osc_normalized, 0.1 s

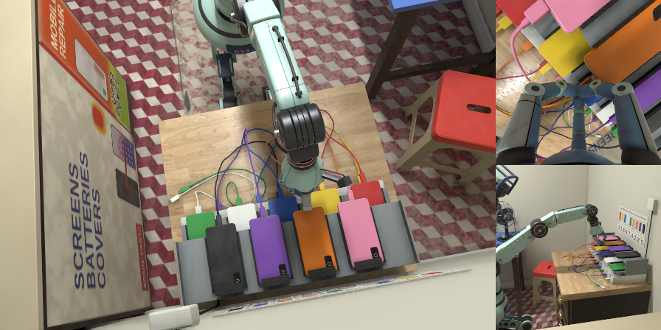R 690 54 138, 30 2 -95, 41 -91 11, 0, tips 0 -8 133, 7 3 131, -6 5 134. Base. Camera 867 -41 1054, -28 -2 -96, 17 98 -7

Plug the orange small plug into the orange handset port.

[0.000, 0.000, 0.000, 0.000, 0.000, 0.000, 1.00, 0.000, 0.000, 0.000, 0.000, 0.000, 0.000, 0.000, 0.000, 0.000, 0.000, 0.000, 0.000]
